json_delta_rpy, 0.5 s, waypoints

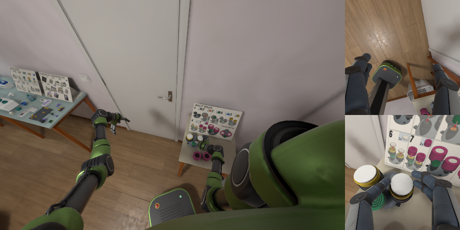R 477 -402 910, 79 -25 -56, -20 -97 15, 45, tips 0 -34 145, 12 27 147, -12 29 147. L 717 221 1031, 5 0 -100, 55 -84 3, 126, tips 0 75 145, 12 -74 147, -12 -74 147. Base. Camera 106 -23 1833, 59 -19 -79, -30 -95 0

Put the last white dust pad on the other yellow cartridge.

{"right": {"position": {"x": 1.2, "y": 1.1, "z": -4.0}, "grip": 0.34, "thumb": {"thumb_x": 0.0, "thumb_y": 1.6, "thumb_z": -0.6}, "index": {"index_x": 0.0, "index_y": -0.5, "index_z": 0.0}, "middle": {"middle_x": 0.0, "middle_y": -2.0, "middle_z": -0.7}}}
